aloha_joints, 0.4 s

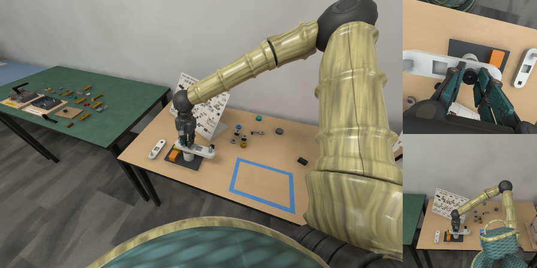R joints 123 32 48 119 -74 -57 -66, 628 -93 146, 1 1 -100, 67 75 1, 27. Torso joints 647. Base. Head -16 45. Camera 128 -23 698, 68 -19 -71, -27 -96 0
[2.150, 0.564, 0.833, 2.081, -1.299, -1.003, -1.155, 0.24, 0.647, 0.000, 0.000, 0.000, -0.278, 0.786]

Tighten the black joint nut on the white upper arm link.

[2.215, 0.506, 0.745, 2.082, -1.246, -0.921, -0.326, 0.17, 0.647, 0.000, 0.000, 0.000, -0.276, 0.786]
